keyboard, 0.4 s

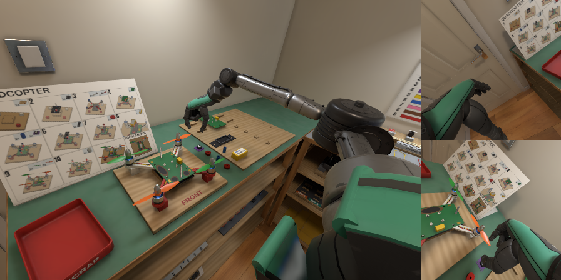R -25 310 586, 0 100 -1, -95 0 32, 21, tips 15 22 124, 15 72 125, 6 43 74, -10 40 66, -21 39 59. L -464 218 -37, -1 100 1, 71 1 -71, 96, tips 15 12 123, 21 -106 124, 4 -106 125, -13 -107 122, -28 -104 102. Base. Head -46 26. Camera 1304, 5 52 85, 99 -10 0

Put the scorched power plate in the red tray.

R> a18 f2 s53 q27 x1
